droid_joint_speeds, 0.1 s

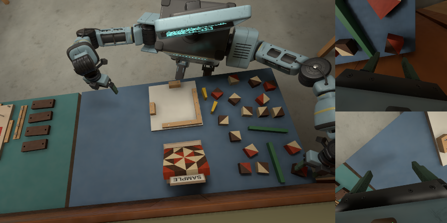R joints 142 67 -83 105 105 -112 42, 457 -381 171, -1 0 -100, 0 100 0, 110. L joints -22 121 39 54 123 -68 -24, 601 621 77, 30 -4 -95, 14 99 0, 61. Torso joints 312. Base. Camera 795 122 937, -35 -18 -92, -27 96 -9

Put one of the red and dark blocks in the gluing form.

[0.00, -0.01, 0.00, 0.00, 0.00, 0.00, 0.01, 0.00, -0.11, -0.13, -0.03, 0.16, -0.04, 0.21, 0.01, 0.44, 0.000, 0.000, 0.000, 0.00]
